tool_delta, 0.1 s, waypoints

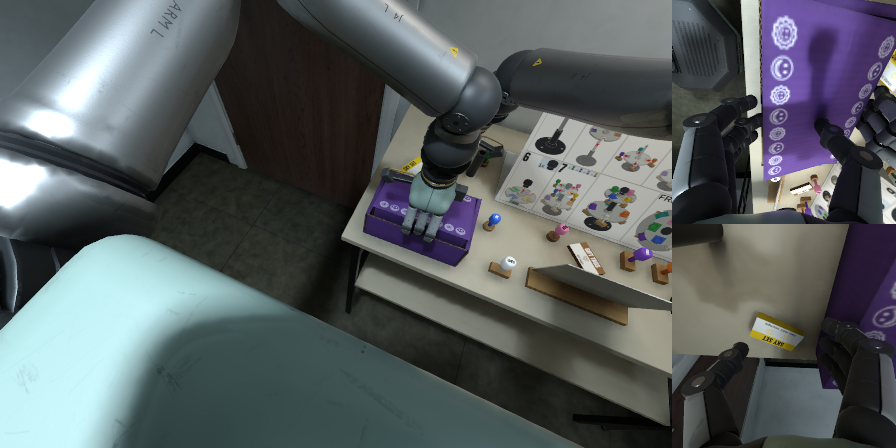R 243 579 511, -22 96 15, -35 7 -93, 84, tips 0 -52 145, 23 50 147, 0 50 147, -23 50 146. L 183 553 339, 8 99 7, 39 -10 91, 57, tips 0 45 145, 23 -38 147, 0 -29 148, -23 -39 147. Base. Head 25 60. Camera 665, 0 87 50, 100 0 0

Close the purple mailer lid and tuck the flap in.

R500500501500500500501t500500500i500501499m500500500 L500498504509500500487t500497500i500499500m500508498r500500500 B500500500
